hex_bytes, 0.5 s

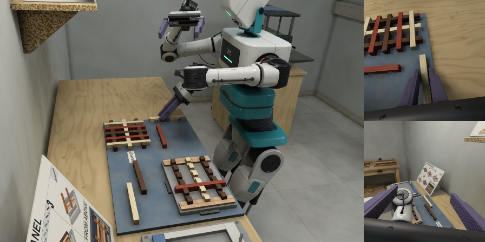R 4 271 1232, -16 23 -96, -97 12 20, 128. L -49 668 1333, -63 76 -18, -28 0 96, 22. Base. Camera 706, 3 46 89, 100 -6 0

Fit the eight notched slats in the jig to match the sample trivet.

80080080080080080000090E7E36CE800800800FFB800800800
